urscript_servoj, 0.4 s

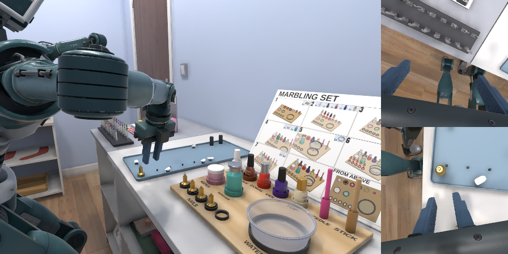R joints 111 88 -119 129 -80 72 -56, 315 -292 83, -2 31 -95, 100 7 0, 28. L joints 123 53 -101 112 -66 98 -122, 393 223 263, 0 0 -100, 0 -100 0, 110. Torso joints 341. Base. Camera -37 -863 335, 65 72 -23, 74 -67 -1
servoj([1.9286, 1.5309, -2.0687, 2.2511, -1.3903, 1.2639, -0.9705]) # right
rq_move(190) # right
servoj([2.1446, 0.9281, -1.7551, 1.9479, -1.1530, 1.7054, -2.1243]) # left
rq_move(0) # left
set_torso([0.341])
set_base([0.000, 0.000, 0.0000])

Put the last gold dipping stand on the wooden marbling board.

servoj([1.9125, 1.2341, -2.1379, 2.2377, -1.3409, 1.2103, -1.2862]) # right
servoj([2.1422, 0.9295, -1.7564, 1.9512, -1.1551, 1.7020, -2.1232]) # left
set_torso([0.343])
set_base([0.000, 0.000, -0.0001])
